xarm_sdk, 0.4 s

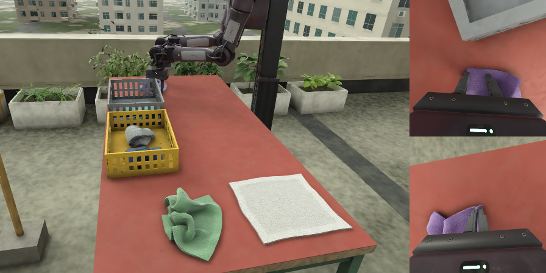R 496 -122 823, -1 0 -100, -98 -20 1, 4. L 487 85 815, 1 0 -100, 99 -11 1, 39. Base. Camera 218 1687 1391, 0 -89 -47, -100 -3 5
right.set_servo_cartesian([495.5, -122.1, 822.6, 179.5, 0.0, -78.6])
right.set_gripper_position(31)
left.set_servo_cartesian([487.3, 85.4, 815.4, 179.6, 0.2, 83.7])
left.set_gripper_position(298)
base.move(0.0, 0.0, 0.0)

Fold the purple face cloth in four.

right.set_servo_cartesian([496.2, -122.1, 822.4, 179.4, 0.0, -78.7])
right.set_gripper_position(0)
left.set_servo_cartesian([486.3, 85.6, 810.6, 179.7, 0.2, 83.7])
left.set_gripper_position(321)
